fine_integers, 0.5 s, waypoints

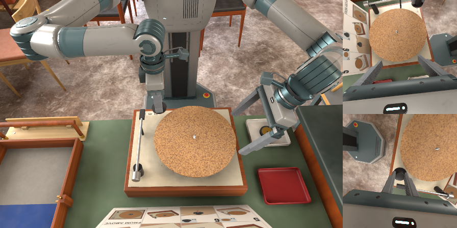R 541 -88 936, 0 0 -100, 100 6 0, 30. L 654 164 935, 0 -47 -88, -100 1 0, 128. Base. Camera 1012 -30 1514, -60 -2 -80, 1 100 -4
54088,-8790,93622,-21557,-22847,-19,3041,65399,16361,93451,19345,-19566,4860,12800,0,0,0

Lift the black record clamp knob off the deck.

53298,-9603,89736,-24839,-19213,2,0,65400,16381,93390,19350,-19581,4870,12800,-6,2,-1
